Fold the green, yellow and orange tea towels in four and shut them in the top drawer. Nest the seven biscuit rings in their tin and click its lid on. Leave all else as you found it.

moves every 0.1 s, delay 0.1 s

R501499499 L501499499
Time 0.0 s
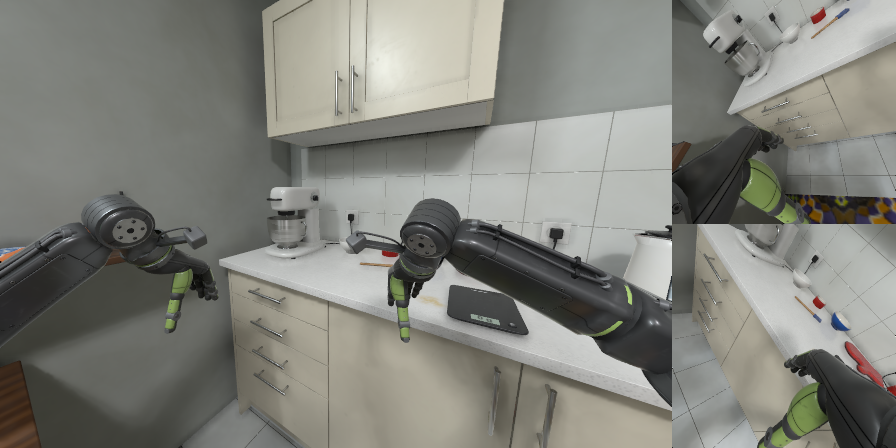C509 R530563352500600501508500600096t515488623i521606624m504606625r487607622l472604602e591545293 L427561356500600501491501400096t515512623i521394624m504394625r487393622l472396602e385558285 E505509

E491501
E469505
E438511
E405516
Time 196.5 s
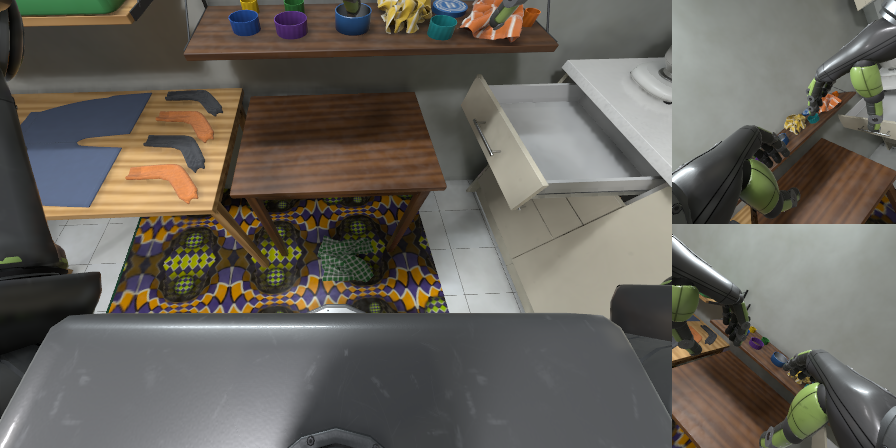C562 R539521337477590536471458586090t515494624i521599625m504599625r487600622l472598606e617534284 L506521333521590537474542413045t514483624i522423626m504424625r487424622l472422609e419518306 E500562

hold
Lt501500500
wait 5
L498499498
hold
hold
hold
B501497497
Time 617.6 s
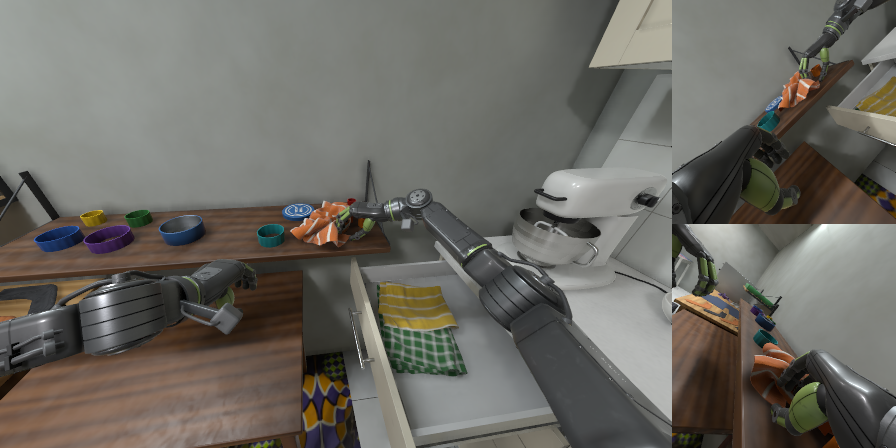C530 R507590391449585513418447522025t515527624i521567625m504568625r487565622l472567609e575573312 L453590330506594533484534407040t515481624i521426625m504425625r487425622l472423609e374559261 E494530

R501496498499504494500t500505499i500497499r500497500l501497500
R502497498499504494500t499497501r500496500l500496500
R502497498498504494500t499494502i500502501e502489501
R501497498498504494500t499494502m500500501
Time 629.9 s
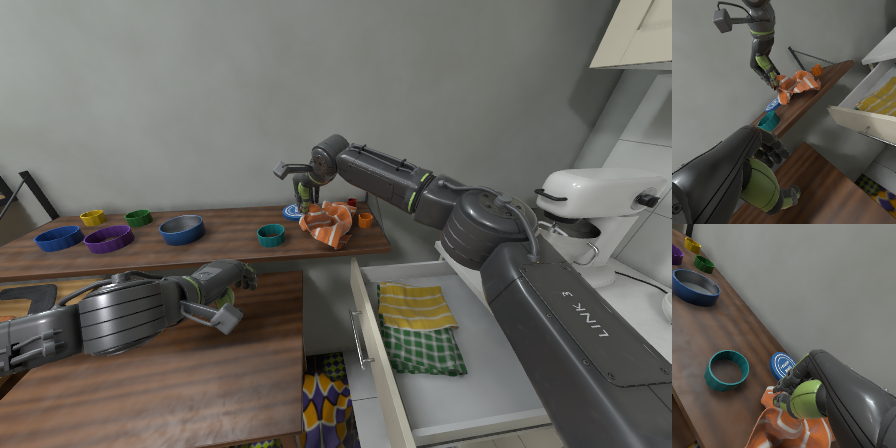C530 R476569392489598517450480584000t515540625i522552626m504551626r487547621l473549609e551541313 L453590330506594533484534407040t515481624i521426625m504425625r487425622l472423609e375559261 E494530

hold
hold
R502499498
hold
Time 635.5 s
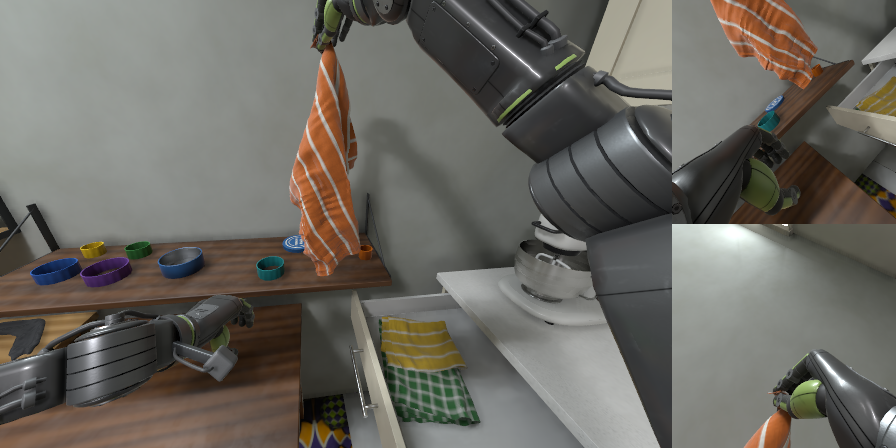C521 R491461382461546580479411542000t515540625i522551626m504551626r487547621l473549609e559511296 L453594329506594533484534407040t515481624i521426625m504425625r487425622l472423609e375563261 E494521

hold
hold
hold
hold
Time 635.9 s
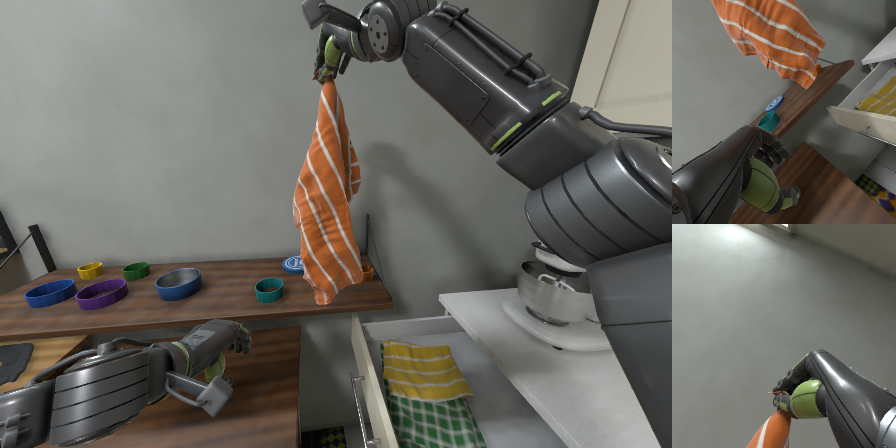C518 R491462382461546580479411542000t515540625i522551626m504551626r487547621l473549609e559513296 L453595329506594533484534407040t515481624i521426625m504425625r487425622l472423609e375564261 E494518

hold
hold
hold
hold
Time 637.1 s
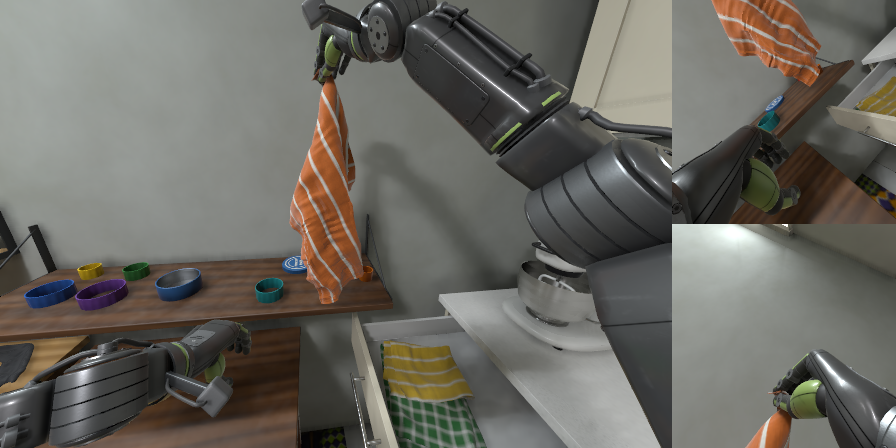C518 R491462382461546580479411542000t515540625i522551626m504551626r487547621l473549609e559513296 L453595329506594533484534407040t515481624i521426625m504425625r487425622l472423609e375564261 E494518

hold
hold
hold
hold
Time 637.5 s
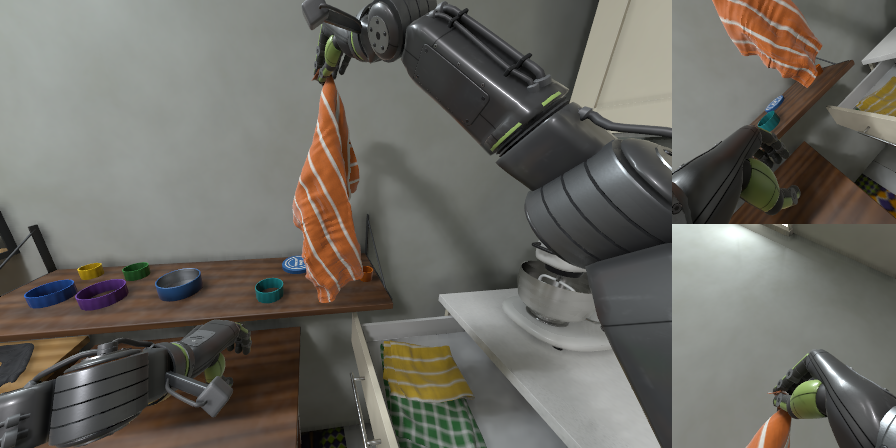C518 R491462382461546580479411542000t515540625i522551626m504551626r487547621l473549609e559513296 L453595329506594533484534407040t515481624i521426625m504425625r487425622l472423609e375564261 E494518

hold
hold
hold
hold
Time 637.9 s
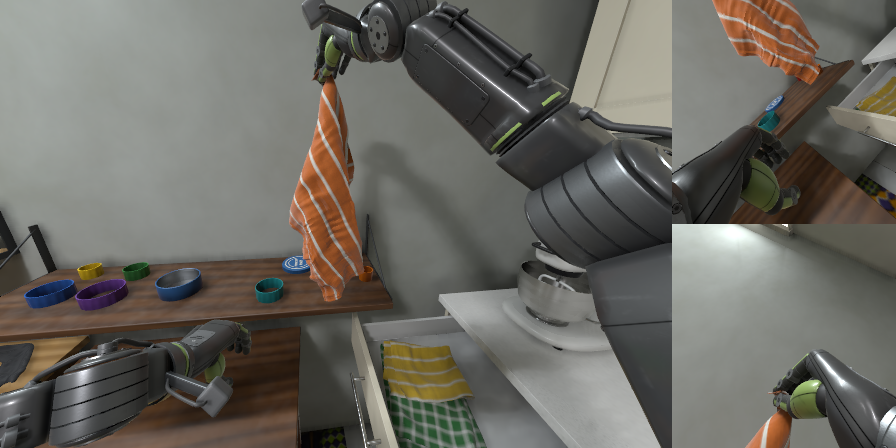C518 R491462382461546580479411542000t515540625i522551626m504551626r487547621l473549609e559513296 L453595329506594533484534407040t515481624i521426625m504425625r487425622l472423609e375564261 E494518

hold
hold
hold
hold
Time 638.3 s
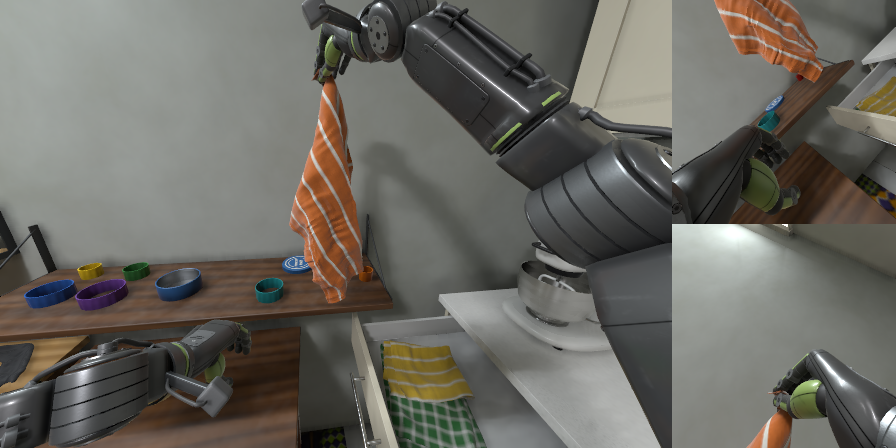C518 R491462382461546580479411542000t515540625i522551626m504551626r487547621l473549609e559513296 L453595329506594533484534407040t515481624i521426625m504425625r487425622l472423609e375564261 E494518

hold
hold
hold
hold
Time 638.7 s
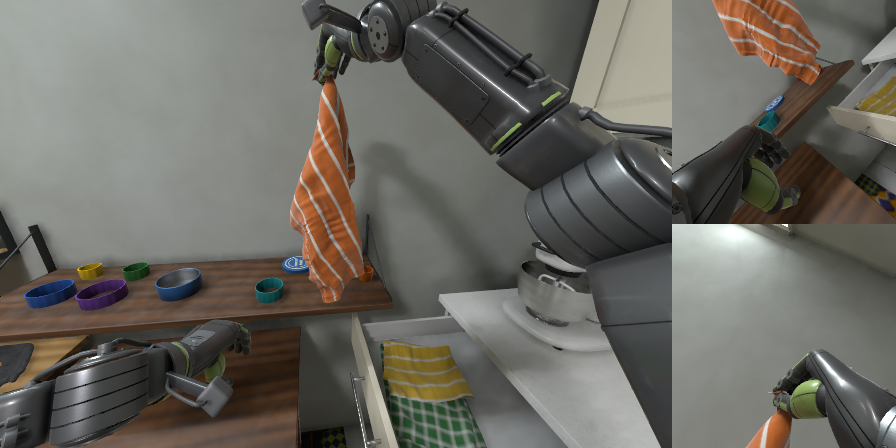C518 R491462382461546580479411542000t515540625i522551626m504551626r487547621l473549609e559513296 L453595329506594533484534407040t515481624i521426625m504425625r487425622l472423609e375564261 E494518

hold
hold
hold
hold
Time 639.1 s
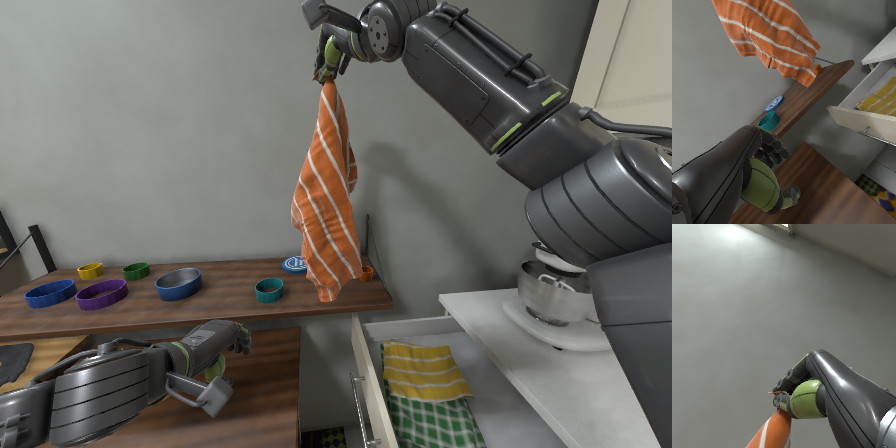C518 R491462382461546580479411542000t515540625i522551626m504551626r487547621l473549609e559513296 L453595329506594533484534407040t515481624i521426625m504425625r487425622l472423609e375564261 E494518

hold
hold
hold
hold
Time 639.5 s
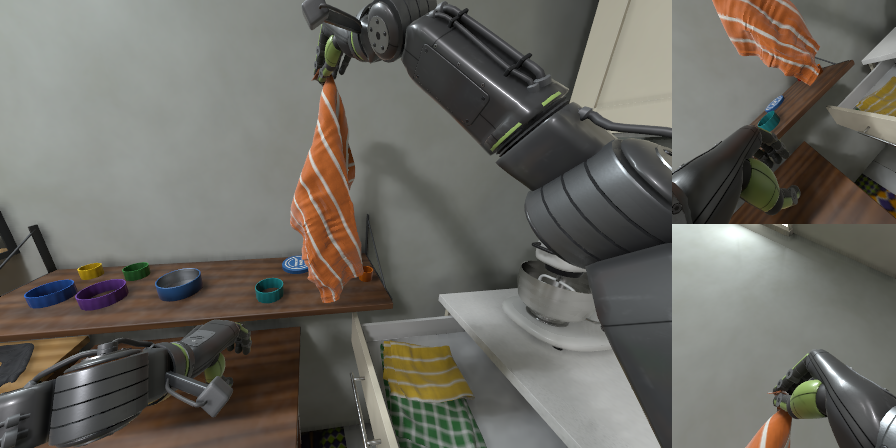C518 R491462382461546580479411542000t515540625i522551626m504551626r487547621l473549609e559513296 L453595329506594533484534407040t515481624i521426625m504425625r487425622l472423609e375564261 E494518

B499500500
B490503500
B476508500
B462513500
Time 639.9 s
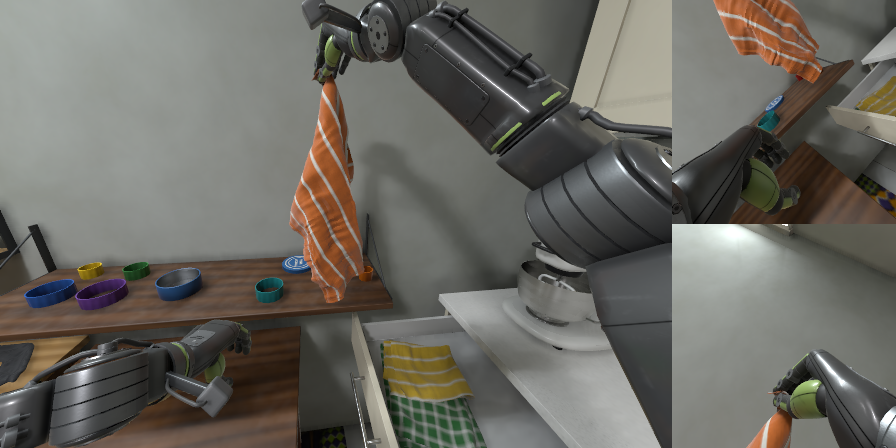C518 R491463382461546580479411542000t515540625i522551626m504551626r487547621l473549609e559512294 L453595329506594533484533407040t515481624i521426625m504425625r487425622l472423609e374564260 E494518

B453517500
B448518501
B452516501
B461513500
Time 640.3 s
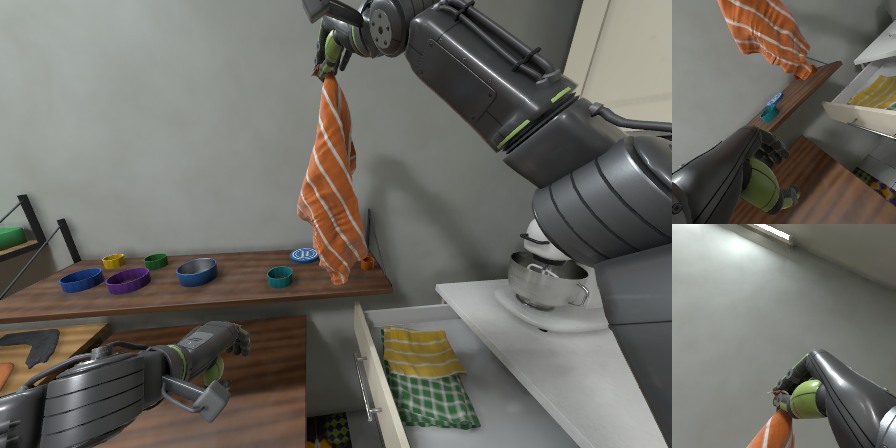C518 R492461380461546580480411541000t515540625i522551626m504551626r487547621l473549609e560512295 L453595328505594534484534407040t515481624i521426625m504425625r487425622l472423609e374564260 E494518

B475509500
hold
B500504500
B502510500
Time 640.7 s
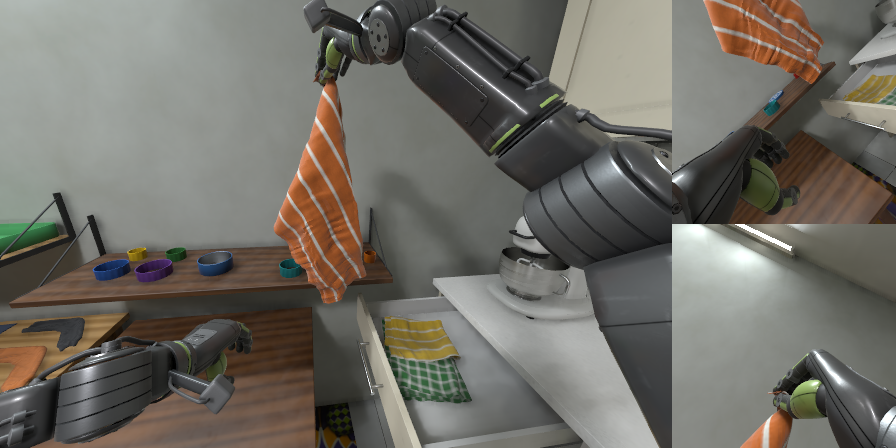C517 R492462383461546580479411541000t515540625i522551626m504551626r487547621l473549609e559513299 L453595331506594534484534407040t515481624i521426625m504425625r487425622l472423609e376564265 E494518

R498499499 B500519500
B498526500
B496534500
B496540500
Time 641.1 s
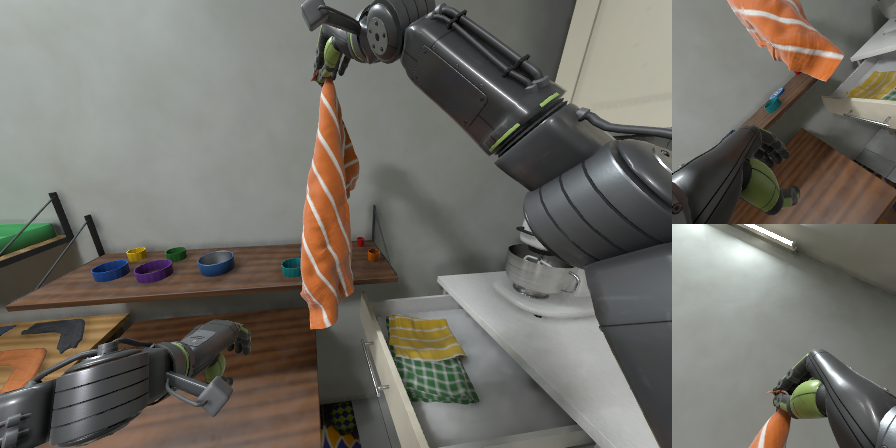C518 R491463382461546579480411542000t515540625i522551626m504551626r487547621l473549609e557512294 L452595329505594533484533407040t515481624i521426625m504425625r487425622l472423609e373564259 E494518

B496545500
B496549500
B496553500
B497557500
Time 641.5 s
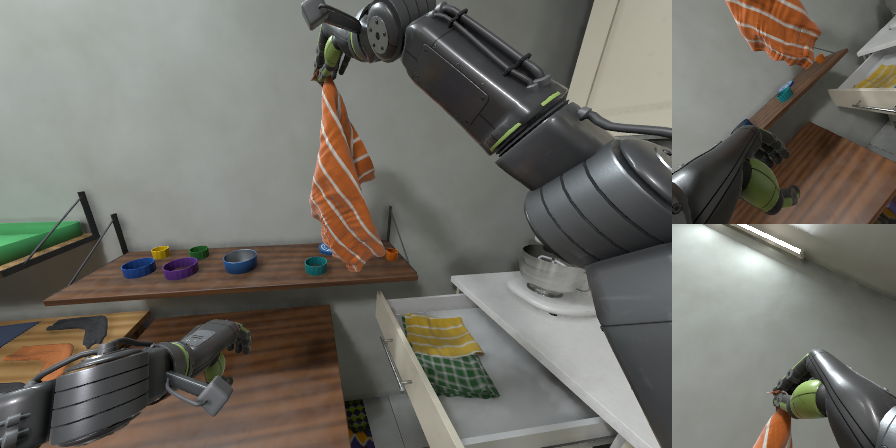C518 R491463382461546580480411542000t515540625i522551626m504551626r487547621l473549609e558513296 L453595330505594533484534407040t515481624i521426625m504425625r487425622l472423609e374564261 E494518

B496559500
B496560500
B495561500
B496561500
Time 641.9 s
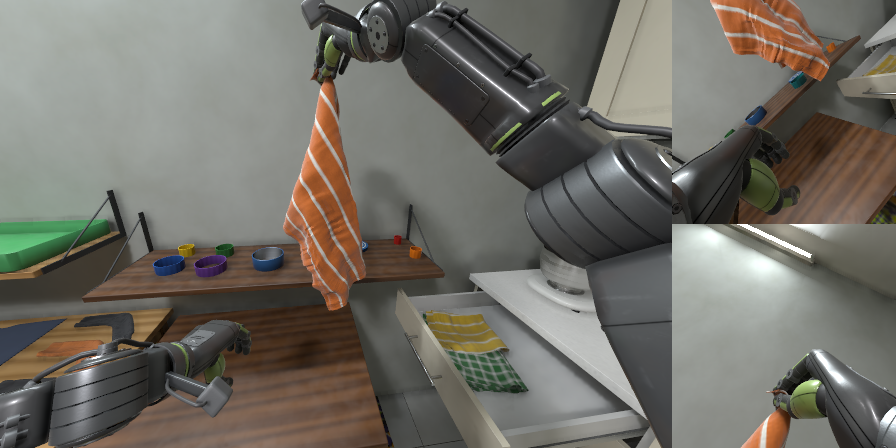C518 R491462382461546580479411542000t515540625i522551626m504551626r487547621l473549609e559513295 L453595329506594533484534407040t515481624i521426625m504425625r487425622l472423609e375564261 E494518

B496558500
B496555500
B496552500
B497548500
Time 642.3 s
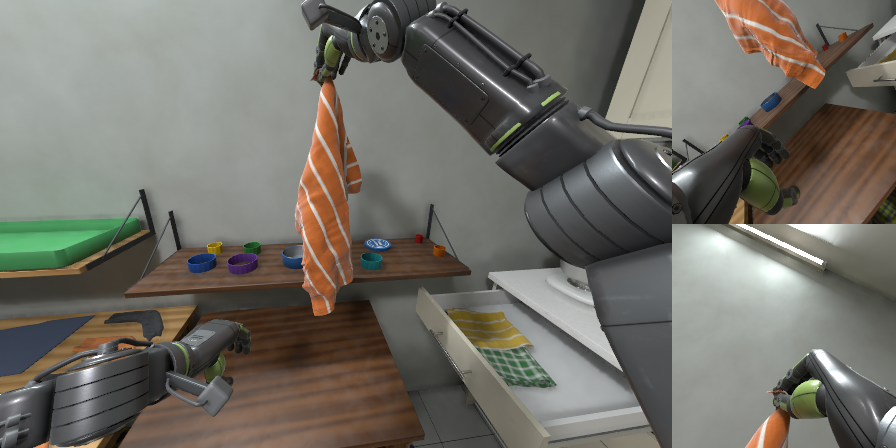C518 R491463382461546580479411542000t515540625i522551626m504551626r487547621l473549609e559513296 L453595330506594533484534407040t515481624i521426625m504425625r487425622l472423609e375564261 E494518

B497543500
B497537500
B498531500
B498524500
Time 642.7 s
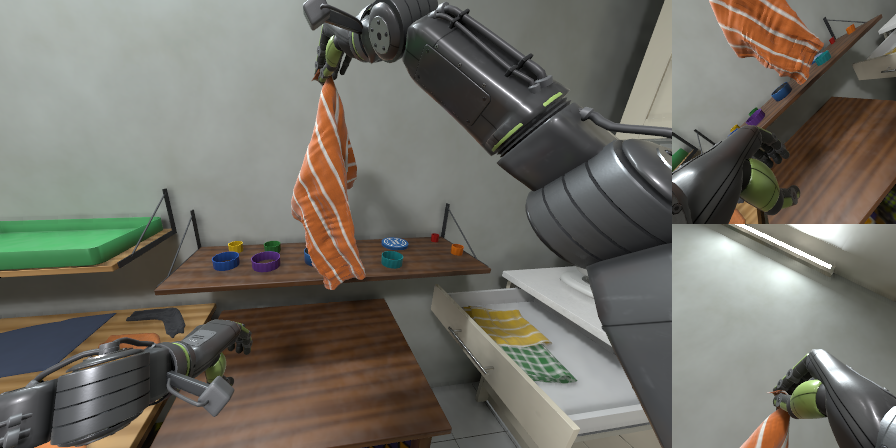C518 R492462382461546580479411542000t515540625i522551626m504551626r487547621l473549609e560513296 L453595330506594533484534407040t515481624i521426625m504425625r487425622l472423609e376564262 E494518

B499517500
B499509500
hold
hold
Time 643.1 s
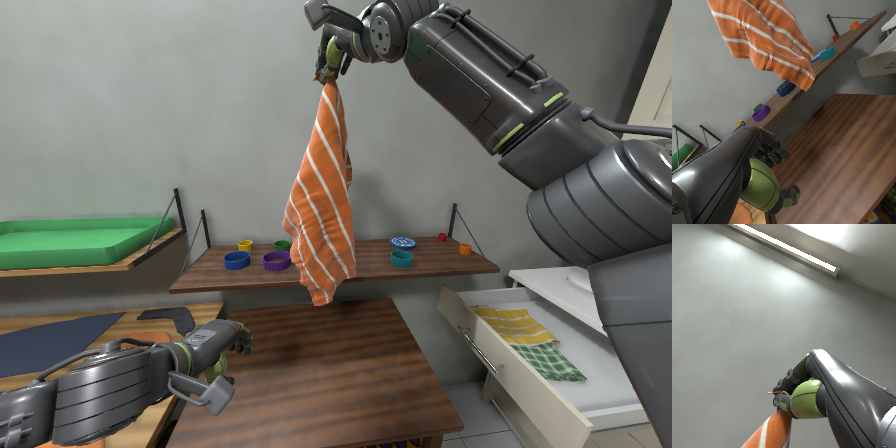C518 R492462382461546580479411542000t515540625i522551626m504551626r487547621l473549609e561513296 L454595330506594533484534407040t515481624i521426625m504425625r487425622l472423609e376564262 E494518

hold
hold
hold
hold
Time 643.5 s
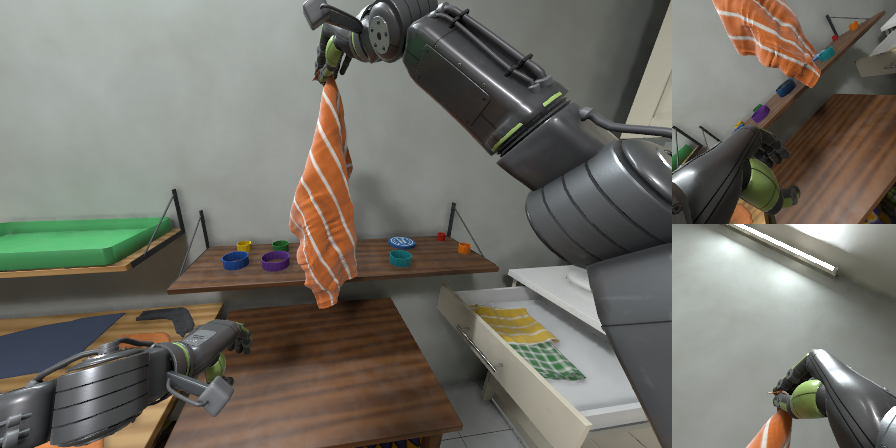C518 R492462382461546580480411542000t515540625i522551626m504551626r487547621l473549609e558513296 L453595329505594533484534407040t515481624i521426625m504425625r487425622l472423609e374564261 E494518

hold
hold
hold
hold
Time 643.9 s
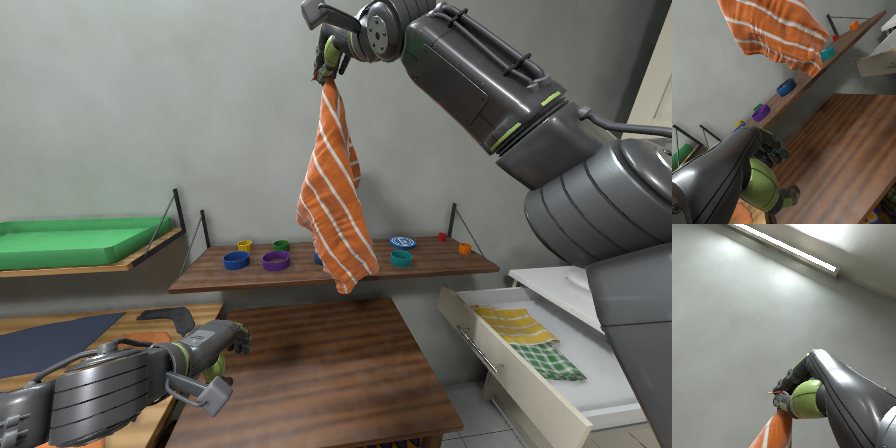C518 R491462382461546580479411542000t515540625i522551626m504551626r487547621l473549609e559513296 L453595329506594533484534407040t515481624i521426625m504425625r487425622l472423609e375564261 E494518

hold
E501508
E505525
R501499498 E508540
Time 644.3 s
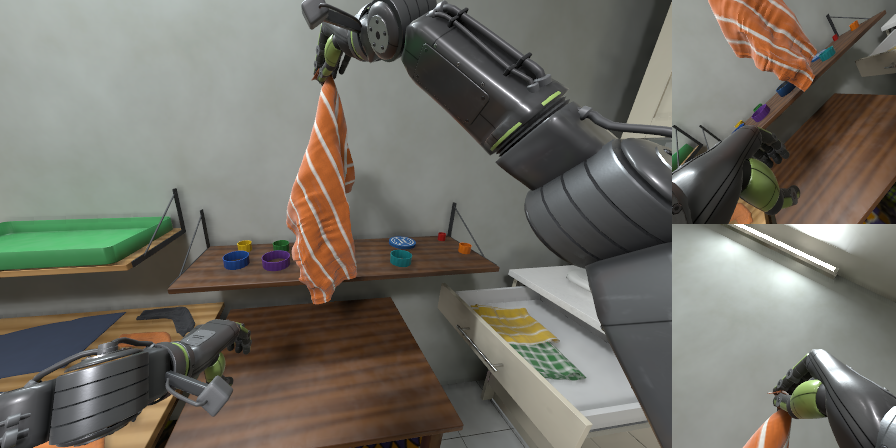C518 R491462382461546580480411542000t515540625i522551626m504551626r487547621l473549609e559512296 L453595329506594533484534407040t515481624i521426625m504425625r487425622l472423609e375564261 E494518

E508541
hold
hold
hold
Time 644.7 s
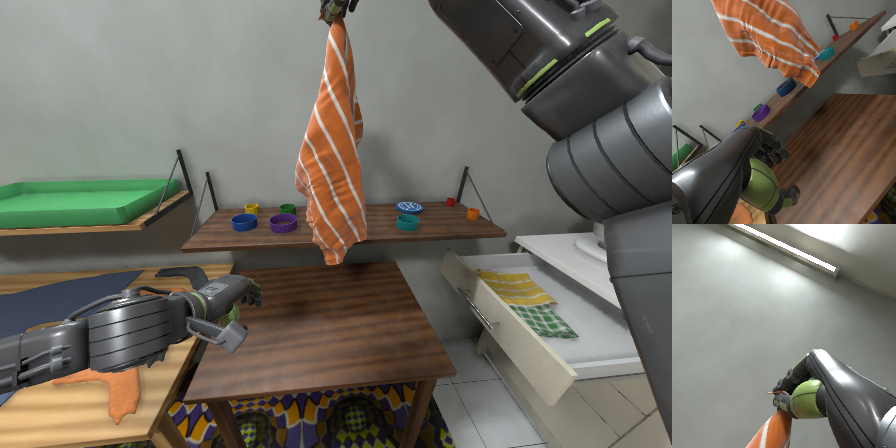C527 R496459382463546581481411542000t515540625i522551626m504551626r487547621l473549609e561509294 L456591331507594533481534408040t515481624i521426625m504425625r487425622l472423609e376560265 E496527

hold
hold
hold
hold
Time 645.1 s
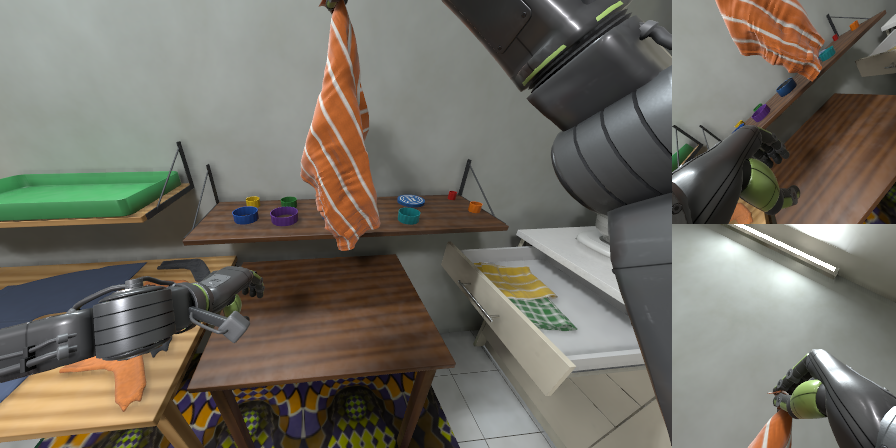C528 R496458382464546581481411542000t515540625i522551626m504551626r487547621l473549609e561508294 L456591331507594533481534408040t515481624i521426625m504425625r487425622l472423609e376560265 E496528

hold
R506505496499500500500
R510511494498500499500
R515518492497500498500
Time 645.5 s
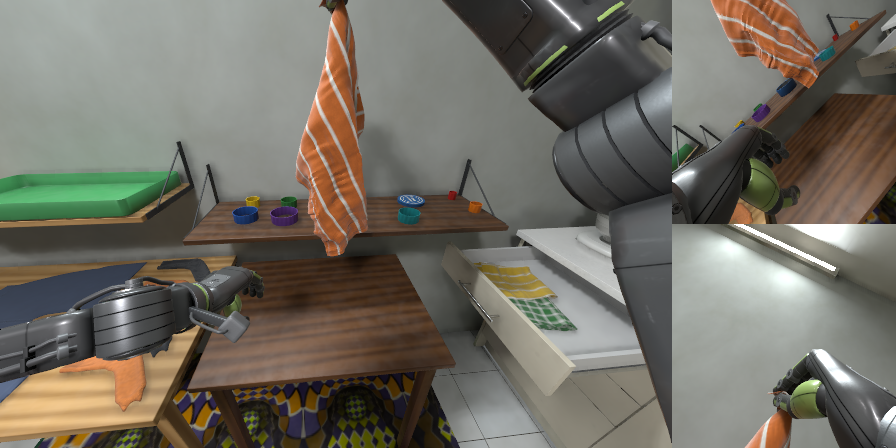C528 R496458382464546581481411542000t515540625i522551626m504551626r487547621l473549609e562509294 L456591331507594533481534408040t515481624i521426625m504425625r487425622l472423609e376560265 E496528

R518523490496499498500
R520527489494499498500
R520529488494499498500
R520529487494500498500e531510495
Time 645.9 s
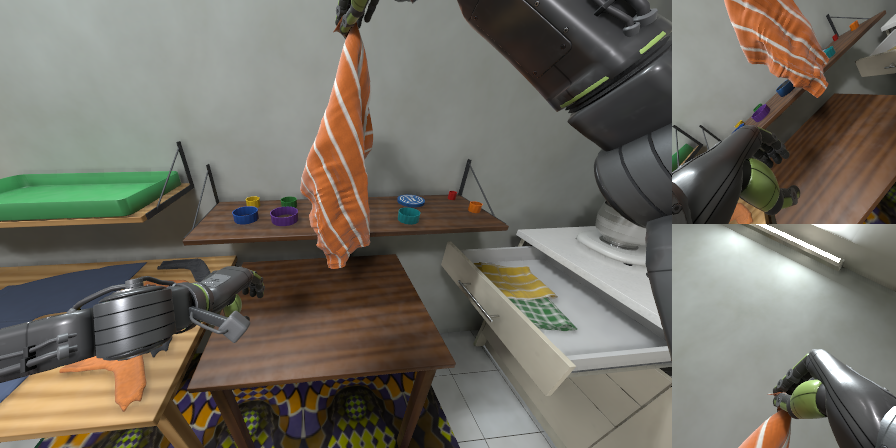C528 R503469378465553578478415548000t515540625i522551626m504551626r487547621l473549609e575513294 L456591331507594533481534408040t515481624i521426625m504425625r487425622l472423609e376560266 E496528

R521529487494500497500
R521529487494499497500
R520529488494499497500
R520529488494500498500
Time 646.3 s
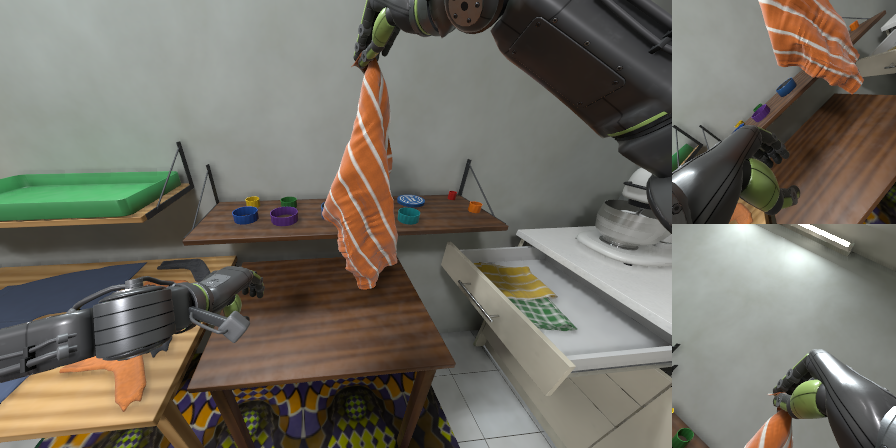C528 R512483373467560573475420554000t515540625i522551626m504551626r487547621l473549609e588518292 L456591331507594533481534408040t515481624i521426625m504425625r487425622l472423609e376560266 E496528

R520529488494500498500
R521530488494499497500
R520528488494499497500e522511489
R520529487494499497500
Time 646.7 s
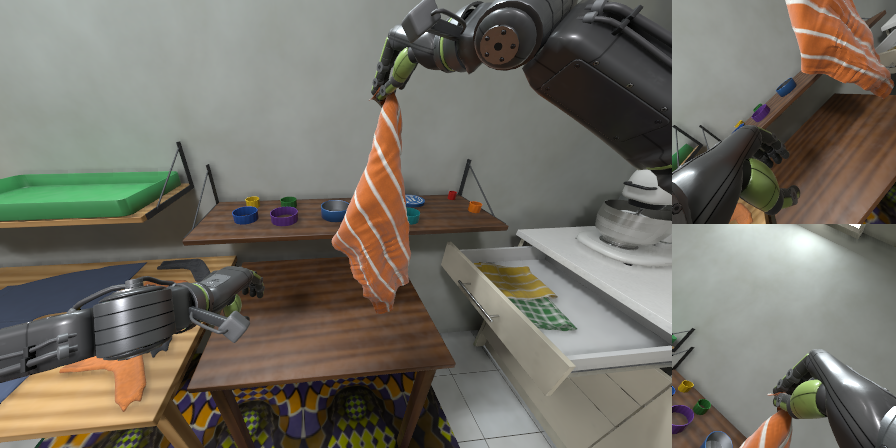C528 R521496369469567568472426560000t515540625i522551626m504551626r487547621l473549609e599524289 L456591331507594533481534408040t515481624i521426625m504425625r487425622l472423609e376560266 E496528

R520528487494500497500
R518527489494500498500
R516524491495499498500
R513519492496499498500
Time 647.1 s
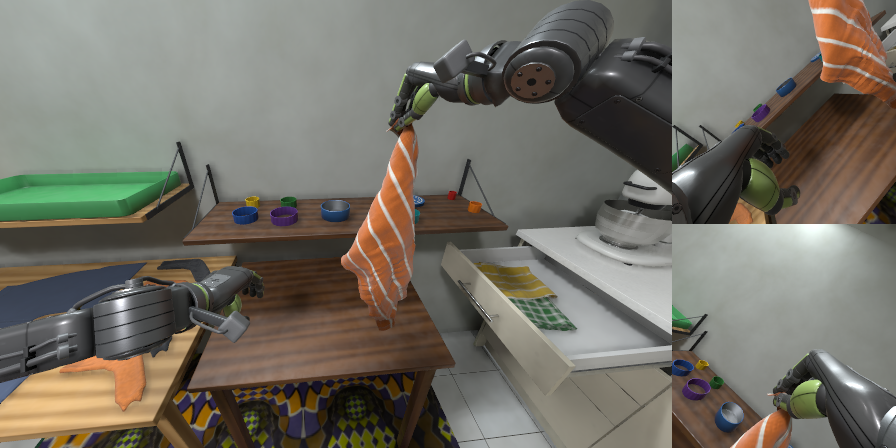C528 R529509364471573562469432566000t515540625i522552626m504551626r487547621l473549609e608530284 L456591331507594533481534408040t515481624i521426625m504425625r487425622l472423609e375560266 E496528

R509513493497500498500
R504506495
R501501498
hold
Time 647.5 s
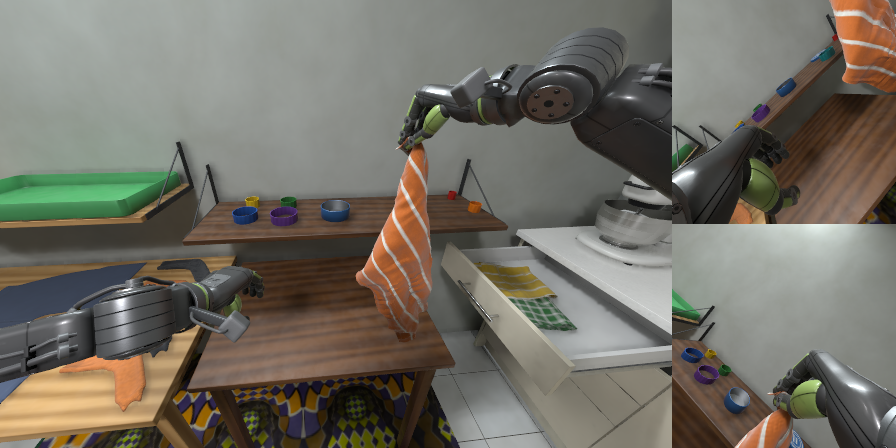C528 R533515362472576558467435569000t515540625i522552626m504551626r487547621l473549609e611533282 L456591331507594533481534408040t515481624i521426625m504425625r487425622l472423609e375560266 E496528

hold
hold
hold
hold
